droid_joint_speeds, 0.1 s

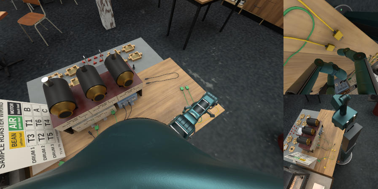R joints 53 34 52 -2 -73 -167, 355 -343 56, -18 42 -89, -38 81 46, 42, tips 0 29 107, 25 15 152, -25 14 152. Torso joints 835. Base. Head -3 60. Camera 96 -3 852, 50 -2 -87, -5 -100 0

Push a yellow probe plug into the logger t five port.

[0.00, 0.07, -0.22, -0.02, 0.13, -0.04, 0.72, 0.000, 0.000, 0.000, 0.000, 0.000, 0.000, 0.000, 0.000, 0.000, 0.000, 0.000, 0.000, 0.00, 0.00, 0.00]
